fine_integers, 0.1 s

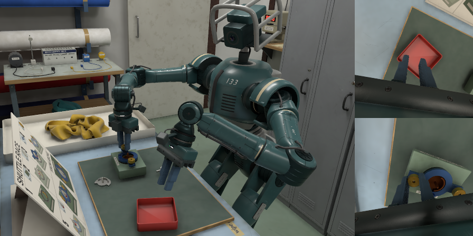R 492 -81 79, 0 1 -100, -44 90 1, 21. L 508 296 148, 37 5 -93, 14 -99 1, 22. Base. Camera 847 957 659, -45 -80 -39, -88 48 3
49210,-8140,7893,7039,-30615,-118,2144,50765,29589,14839,-30544,-2243,-5927,2244,0,0,0

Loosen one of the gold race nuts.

49253,-8026,7890,10156,-29783,-284,1250,50780,29608,14819,-30546,-2243,-5924,2244,2,0,1
